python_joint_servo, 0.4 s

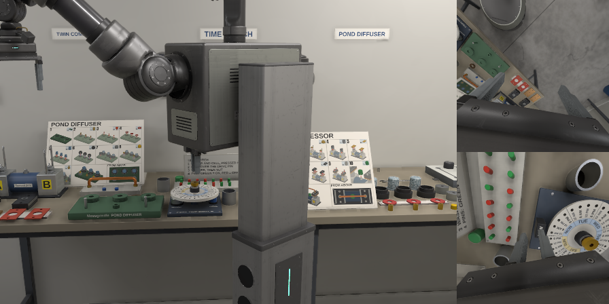R joints 91 22 -117 102 -63 -5 93, 486 -174 111, -1 0 -100, -97 24 1, 23. L joints -14 136 19 107 -73 42 127, 417 477 480, 0 0 -100, 0 100 0, 110. Torso joints 827. Base. Camera -899 822 587, 74 -63 -23, -64 -77 0
right.servo_j([1.581, 0.382, -2.043, 1.781, -1.108, -0.079, 1.616])
right.gripper.move(0.023)
left.servo_j([-0.250, 2.377, 0.327, 1.862, -1.274, 0.727, 2.217])
left.gripper.move(0.110)
torso.move(0.827)
base.move(0.000, 0.000, 0.000)

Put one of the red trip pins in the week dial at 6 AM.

right.servo_j([1.514, 0.381, -2.135, 1.514, -0.990, -0.024, 1.079])
left.servo_j([-0.249, 2.377, 0.326, 1.860, -1.275, 0.728, 2.214])
